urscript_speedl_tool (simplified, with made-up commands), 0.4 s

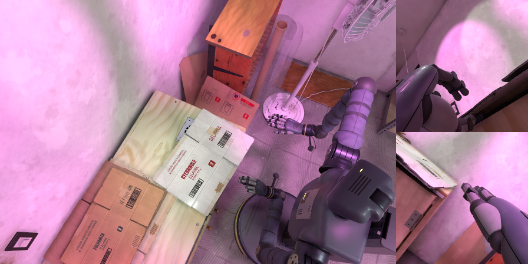R 438 1369 567, -56 81 18, -77 -59 24, 30, tips 55 104 74, 27 143 97, 5 154 102, -18 145 97, -40 123 85. L 224 1357 285, -96 18 23, 17 98 -4, 32, tips 15 -23 124, 24 -70 125, 6 -70 125, -10 -40 65, -22 -39 59. Base. Camera 2161, 0 93 38, 100 0 0

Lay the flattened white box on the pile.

right: speedl(in_tool([0.000, 0.000, 0.000, 0.00, 0.00, 0.00]), a=5)
right: rq_move(177)
right: set_thumb([0.000, 0.000, 0.000])
right: set_index([0.000, 0.000, 0.000])
right: set_middle([0.000, 0.000, 0.000])
right: set_ring([0.000, 0.000, 0.000])
right: set_little([0.000, 0.000, 0.000])
left: speedl(in_tool([0.016, -0.006, 0.030, 0.00, 0.00, 0.00]), a=5)
left: rq_move(165)
left: set_thumb([0.000, 0.000, 0.000])
left: set_index([0.000, 0.000, 0.000])
left: set_middle([0.000, 0.000, 0.000])
left: set_ring([0.000, 0.000, 0.000])
left: set_little([0.000, 0.000, 0.000])
set_base([0.000, 0.000, 0.000])
